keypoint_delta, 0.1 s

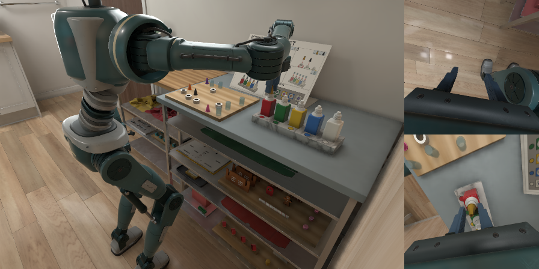R 272 311 839, -1 100 -1, 79 1 62, 28. L -450 847 1082, -1 100 -1, 71 -1 -71, 61. Base. Camera 1309, 1 53 85, 100 -1 0

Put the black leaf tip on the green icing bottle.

R500484500 L500500500
